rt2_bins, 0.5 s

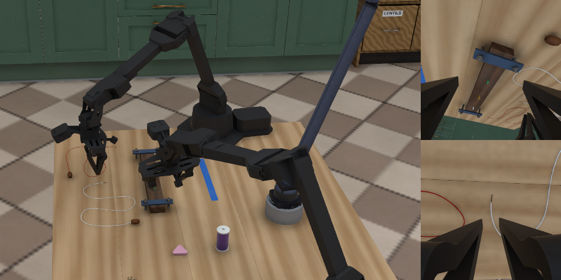R 458 -257 844, 1 8 -100, 0 100 8, 17. L 311 -68 900, 2 -49 -87, 98 17 -7, 66. Camera 670 1392 1888, -27 -83 -49, -96 29 5

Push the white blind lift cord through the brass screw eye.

0 129 129 116 127 129 129 189 126 125 128 116 129 113 0
